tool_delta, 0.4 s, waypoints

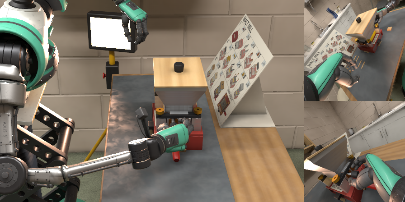R 66 739 1181, -3 30 95, 99 -11 7, 33, tips 14 23 124, 23 70 125, 6 72 126, -10 41 62, -22 39 57. L -64 623 1570, -1 100 -1, -84 0 54, 20, tips 15 -29 124, 23 -65 125, 6 -64 125, -10 -41 66, -21 -39 59. Base. Camera 858, 0 49 87, 100 0 0

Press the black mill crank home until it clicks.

R491499497500525513500t500499500i500500500m500499500r500499503l500500501 L500500500500500500501t500500500i500500500r500500499l500500500 B500500500
